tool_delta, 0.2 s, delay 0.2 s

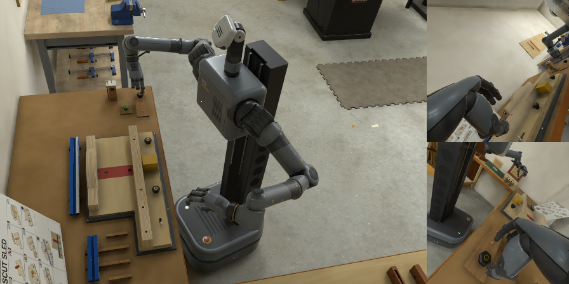R -265 1383 1667, 0 100 -4, 30 -4 -95, 32, tips 17 13 124, 26 79 125, 6 44 75, -13 40 66. L 48 1249 887, -60 74 29, 67 67 -32, 45, tips 17 -16 123, 26 -77 125, 6 -77 125, -15 -78 121. Base. Camera 1454, 6 72 69, 100 -8 0

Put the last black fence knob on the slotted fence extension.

R501496537501501492501t500499500i500500499m500501500r500500500 L500499500t500501500i500501500m500500500r500501500 B500500500
